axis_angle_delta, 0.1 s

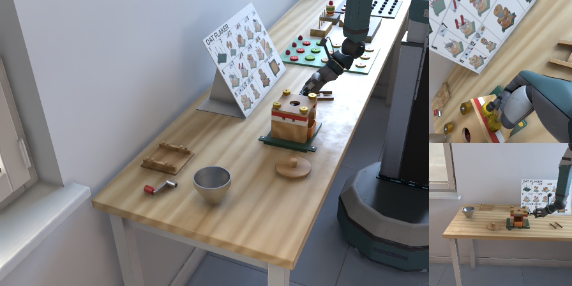R 490 -354 87, 95 -22 -23, -32 -53 -78, 0, tips 21 44 81, 17 48 124, 6 44 75. Base. Camera 1873 83 849, -73 -41 -54, -46 89 -5

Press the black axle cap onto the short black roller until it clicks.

position: -1.1 -0.1 0.0; rotation: -0.23 -0.16 -0.96 0.6; thumb: -0.1 -0.1 0.0; index: 0.0 -0.2 0.0; middle: 0.0 0.0 0.0
